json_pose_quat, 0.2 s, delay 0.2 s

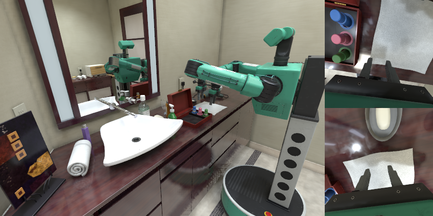R 628 -106 77, 0 1 -100, -12 -99 -1, 46. L 463 6 95, 12 0 -99, -7 -100 -1, 35. Base. Camera -49 1235 569, 61 -70 -37, -77 -64 -4
{"right": {"position": [0.628, -0.106, 0.077], "rotation": [0.005, -0.998, 0.059, 0.001], "gripper": 0.046}, "left": {"position": [0.463, 0.006, 0.095], "rotation": [0.003, -0.998, 0.034, -0.058], "gripper": 0.035}, "base": [0.000, 0.000, 0.000]}

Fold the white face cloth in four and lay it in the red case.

{"right": {"position": [0.634, -0.109, 0.076], "rotation": [0.003, -0.998, 0.059, -0.002]}, "left": {"position": [0.447, -0.082, 0.075], "rotation": [0.004, -0.996, 0.054, -0.072]}}
